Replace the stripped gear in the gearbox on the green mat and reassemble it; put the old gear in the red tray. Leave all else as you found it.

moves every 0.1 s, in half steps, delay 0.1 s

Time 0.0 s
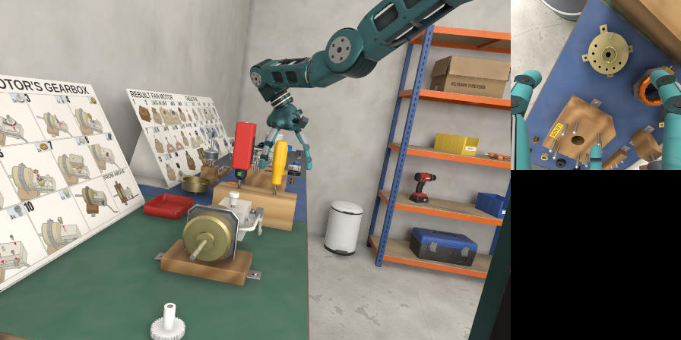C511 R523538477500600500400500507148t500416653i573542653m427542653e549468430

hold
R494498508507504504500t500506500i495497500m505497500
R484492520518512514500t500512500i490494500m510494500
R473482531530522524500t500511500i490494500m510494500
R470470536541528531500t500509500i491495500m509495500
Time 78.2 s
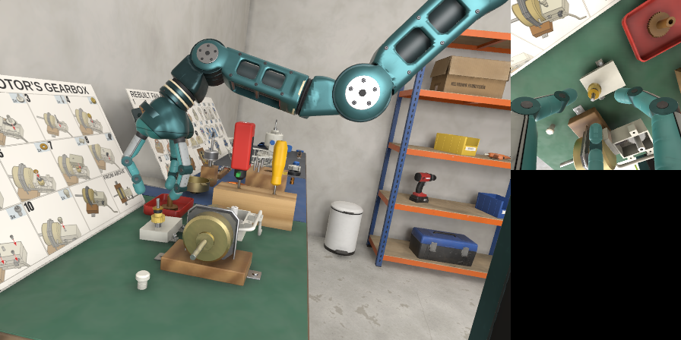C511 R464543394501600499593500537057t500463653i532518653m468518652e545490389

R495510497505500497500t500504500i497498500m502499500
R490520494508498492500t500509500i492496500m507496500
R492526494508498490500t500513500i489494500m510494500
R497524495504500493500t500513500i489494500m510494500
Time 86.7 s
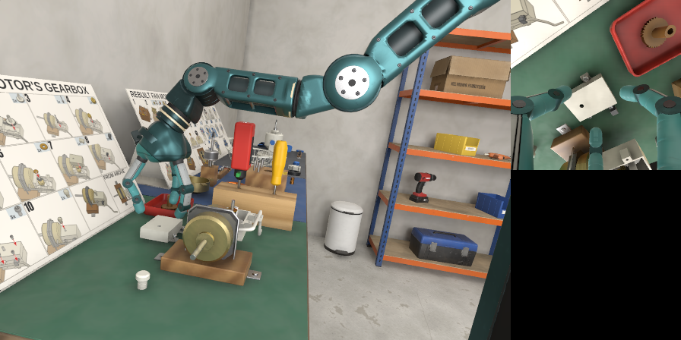C511 R464553401506600503593493537072t500456652i538522652m461522652e541487391

R505530503496500509500
R509538504496500509500
R504534501496500507500
R502526500
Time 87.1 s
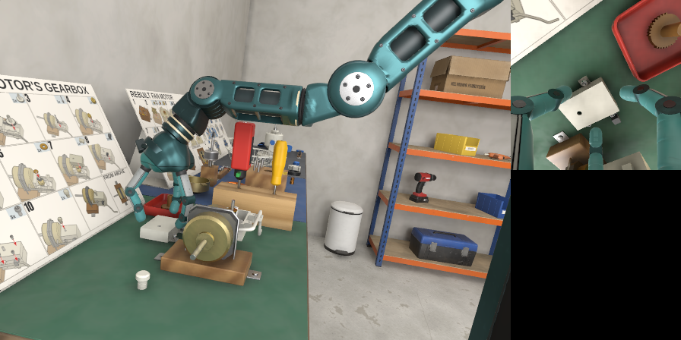C511 R465559402501600501593499537072t500456652i538522652m461522652e544489392

R500516500
R500508500
hold
R500500500
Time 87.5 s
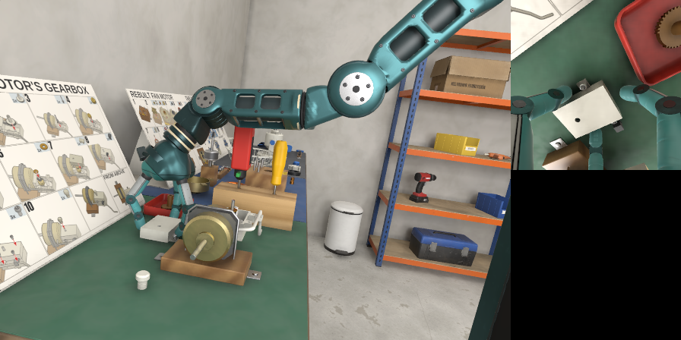C511 R465562401500600500593500537072t500456652i538522652m461522652e544489392

hold
hold
hold
Rt500503500i498499500m502499500
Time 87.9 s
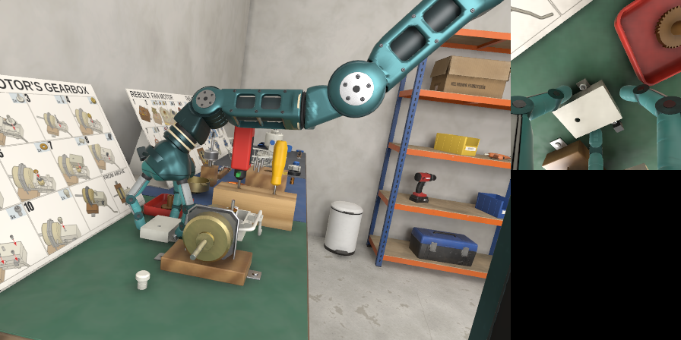C511 R465562401500600500593500537072t500456652i538522652m461522652e544489392

Rt500508500i493496500m507496500
Rt500512500i490494500m510494500
Rt500512500i490494500m510494500
Rt500503499i497498499m504497499
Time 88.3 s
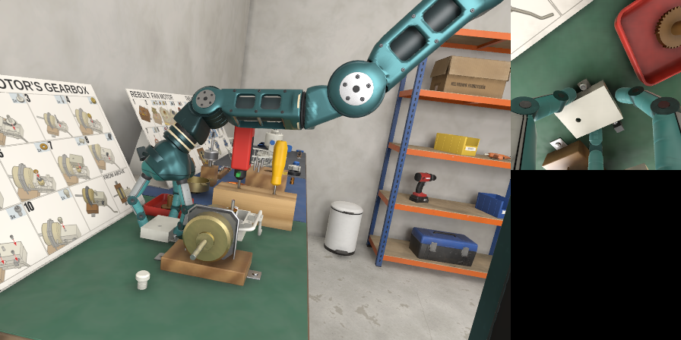C511 R465562401500600500593500537059t500463653i531518652m466520653e544489392

Rt500511496i489494496m516491495
Rt500519492i480489490m526485489
Rt500522492i478488490m528484488
Ri480489491m528484488
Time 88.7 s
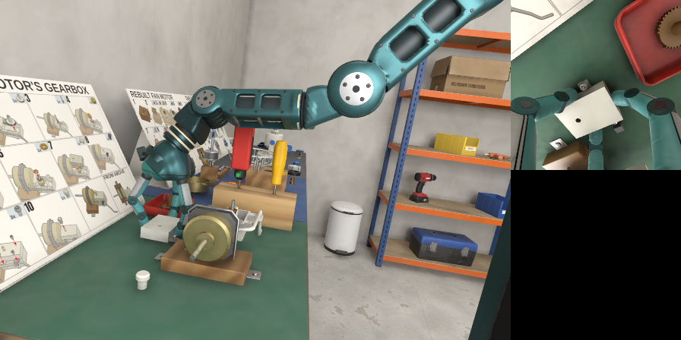C511 R465562401500600500593500537054t500464652i527515651m466519652e544489392

R498498500
R496496501
R492496502
R492494502
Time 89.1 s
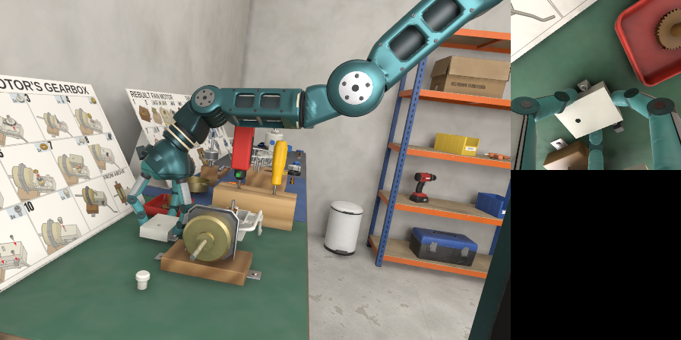C511 R464562402500600500593500537053t500464652i526515651m467519652e543489392

R494490501
R498486500
R500486500
R504486499
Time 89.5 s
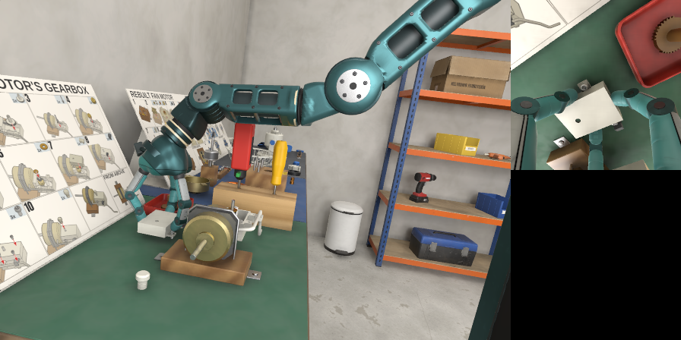C511 R463560402500600500593500537053t500464652i526515651m467519652e542488393

R514468497
R529444493t500521492i481490492m527483488
R543422492
R553412491i481490492m527483487
